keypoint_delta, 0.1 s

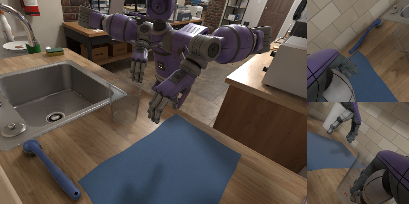R -18 354 681, -3 93 -36, -8 -36 -93, 0, tips 15 41 124, 21 51 126, 4 50 125, -12 51 122. L 72 336 453, -1 100 -1, 77 1 64, 86, tips 15 4 125, 21 -97 125, 4 -97 125, -12 -98 122. Camera 472, 6 56 83, 99 -11 0

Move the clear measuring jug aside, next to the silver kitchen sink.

R499481497501506515498494485t500485500i500514501m500514501r499517501 L500500500496500497503500503m500499500r500500500
